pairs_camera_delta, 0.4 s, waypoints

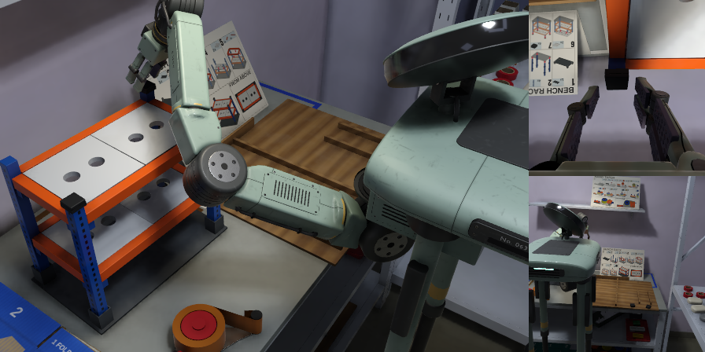R -272 -230 1331, -45 44 77, -61 48 -63, 50. Base. Camera 1043, 2 -78 -63

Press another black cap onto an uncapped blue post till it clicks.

position x=+154 y=-17 z=+33 rotation rx=-2.2 ry=+6.3 rz=-8.0
